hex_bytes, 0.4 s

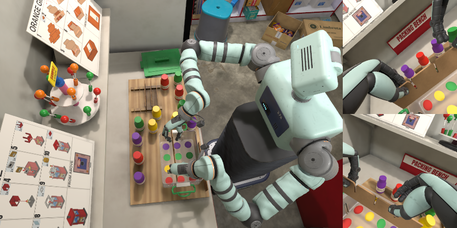R 20 865 310, 4 90 -44, -100 0 -10, 16, tips 13 25 104, 18 53 105, 3 54 105. L 32 887 190, -6 99 15, 99 5 9, 0, tips 13 -33 104, 18 -44 105, 3 -44 105. Base. Camera 1109, 1 90 44, 100 -1 0

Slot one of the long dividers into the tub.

7767F79427FB81E807CB88008008008008008008008008008067FD805800800800FE7800800800800800800800800800800800800
